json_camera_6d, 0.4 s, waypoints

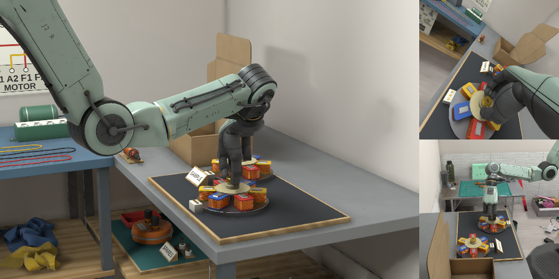R 53 82 1540, 1 97 25, -19 -25 95, 34, tips 20 30 148, 31 83 150, 8 82 150, -13 48 80. Camera 550, 0 -97 -25
{"arm": {"position": [0.053, 0.082, 1.540], "rotation": [-0.982, 0.053, -0.179, -0.187, -0.245, 0.951], "gripper": 0.034, "thumb": [0.020, 0.030, 0.148], "index": [0.031, 0.083, 0.150], "middle": [0.008, 0.082, 0.150], "ring": [-0.013, 0.048, 0.080]}}

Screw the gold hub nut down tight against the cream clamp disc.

{"arm": {"position": [0.053, 0.082, 1.540], "rotation": [-0.648, 0.190, -0.738, -0.762, -0.161, 0.627], "gripper": 0.031, "thumb": [0.020, 0.032, 0.148], "index": [0.031, 0.080, 0.150], "middle": [0.008, 0.080, 0.150], "ring": [-0.013, 0.048, 0.080]}}
